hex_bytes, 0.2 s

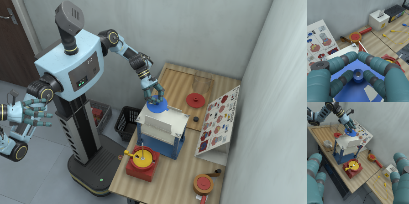R -406 858 630, 85 41 33, 48 -33 -82, 112, tips 19 -66 131, 19 66 131, -19 66 131, -19 -66 131. L 43 1064 861, 49 62 -62, -81 5 -59, 0, tips 19 6 129, 19 -8 129, -19 -15 131, -19 17 131. Base. Camera 1480, 1 78 62, 100 -2 0

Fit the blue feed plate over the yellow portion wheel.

7FC8017FC800800800000800800800800800800800800800800800800897A4085487B80778BFFF8007DE7F680083C7EA8008437EA8007BC7E8800800800
